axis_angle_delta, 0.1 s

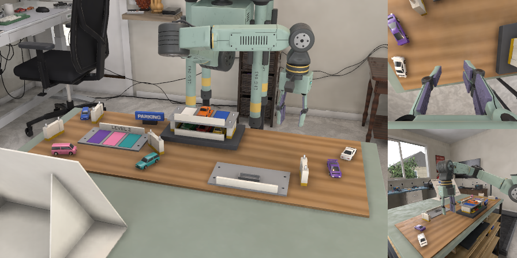R 536 307 105, -1 -1 -100, -18 -98 1, 48. Base. Camera 1725 356 646, -86 -26 -45, -28 96 -1

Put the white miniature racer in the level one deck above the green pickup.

position: 0.2 6.9 -1.3; rotation: 0.17 -0.21 -0.96 2.6
base: 0.0 0.0 0.0
